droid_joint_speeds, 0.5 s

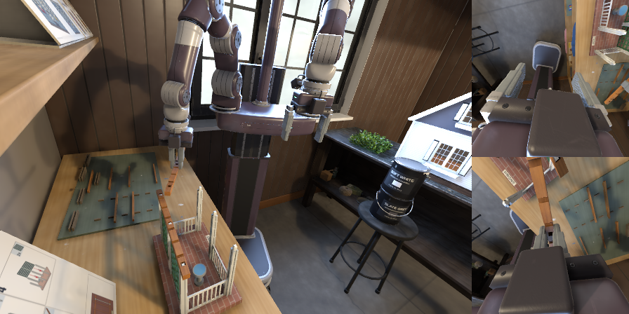R joints 32 16 32 109 -2 23 -26, 333 -361 1092, -1 -1 -100, -6 -100 1, 14. L joints -28 19 10 96 0 55 28, 414 0 1243, 0 0 -100, 0 -100 0, 94. Torso joints 897. Base. Camera 947 -291 1448, -87 17 -46, 14 98 11

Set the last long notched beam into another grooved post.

[-0.55, 0.41, -0.16, -0.51, 0.00, 0.26, 0.09, 1.00, 0.00, 0.00, 0.00, 0.00, 0.00, 0.00, 0.00, 0.00, 0.000, 0.000, 0.000, 0.000]
